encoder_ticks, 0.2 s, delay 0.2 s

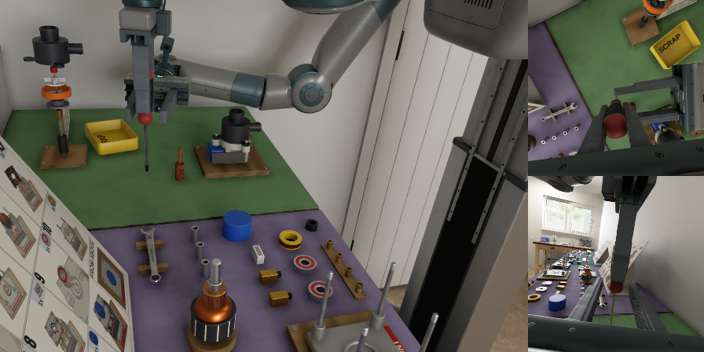R joints 23 4 12 74 88 -88 98, 669 -102 154, 26 97 0, 97 -26 0, 50. L joints 81 -1 -87 64 80 -89 49, 672 -90 181, 0 0 -100, -26 -97 0, 29. Torso joints 870. Base. Camera 734 712 484, -31 -82 -48, -95 30 10
2315,2092,2188,2893,3053,1044,3163,50,2967,2037,1060,2773,2959,1038,2610,29,870,0,0,2048

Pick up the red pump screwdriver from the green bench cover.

2304,2137,2215,2893,3090,1007,3163,50,2968,2038,1060,2773,2959,1037,2610,0,870,0,0,2048
